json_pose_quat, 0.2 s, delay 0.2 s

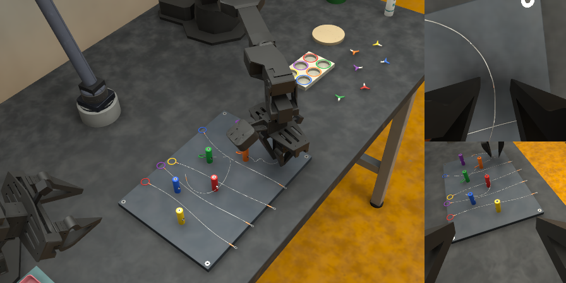R 306 -329 193, 30 76 -58, 91 -40 -6, 66. L 466 46 17, 2 -3 -100, 89 -45 3, 24. Camera 759 -598 819, -40 56 -72, 85 52 -7
{"right": {"position": [0.306, -0.329, 0.193], "rotation": [0.272, -0.753, -0.473, -0.367], "gripper": 0.066}, "left": {"position": [0.466, 0.046, 0.017], "rotation": [0.019, 0.851, 0.524, -0.002], "gripper": 0.024}}

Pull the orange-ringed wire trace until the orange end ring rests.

{"right": {"rotation": [0.271, -0.753, -0.473, -0.368]}, "left": {"position": [0.466, 0.047, 0.017], "rotation": [0.018, 0.851, 0.524, -0.002], "gripper": 0.034}}
